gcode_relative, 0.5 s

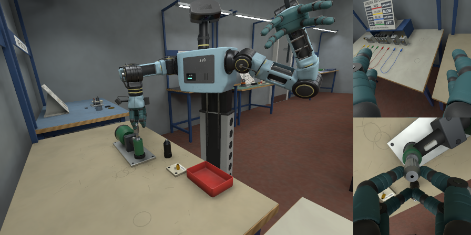R 495 -71 167, 0 0 -100, -78 -63 0, 17, tips 18 -17 131, 19 17 131, -19 5 127, -19 -6 127. L 375 455 482, 92 22 -34, 11 -95 -30, 112, tips 19 66 131, 19 -66 131, -19 -66 131, -19 66 131. Base. Camera 948 521 399, -74 -62 -27, -63 78 -6

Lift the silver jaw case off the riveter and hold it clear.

T1 G91 G1 X-0.2 Y0.2 Z10.9 A0.0 B0.0 C0.0 S2.2
T2 G91 G1 X0.0 Y0.0 Z0.0 A0.0 B0.0 C0.0 S90.1
T2 M100 (thumb) 0.0 -13.7 0.2
T2 M100 (index) 0.0 13.4 0.2
T2 M100 (middle) 0.0 13.4 0.2
T2 M100 (ring) 0.0 -13.4 0.2
